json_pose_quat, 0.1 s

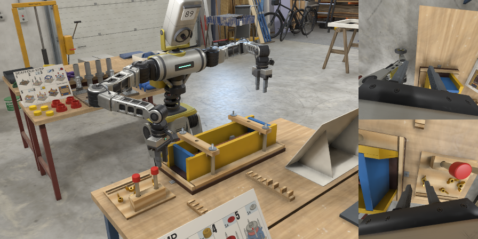R 430 -361 929, 1 0 -100, 38 -93 0, 34. L 268 399 1031, 0 0 -100, 99 -15 0, 50. Base. Camera 1447 -955 1604, -76 52 -39, 58 82 -5
{"right": {"position": [0.430, -0.361, 0.929], "rotation": [0.001, 0.981, 0.192, 0.003], "gripper": 0.034}, "left": {"position": [0.268, 0.399, 1.031], "rotation": [0.001, 0.758, 0.652, 0.000], "gripper": 0.050}, "base": [0.000, 0.000, 0.000]}

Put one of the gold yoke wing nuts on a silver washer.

{"right": {"position": [0.409, -0.406, 0.905], "rotation": [0.003, 0.922, 0.388, 0.000]}}
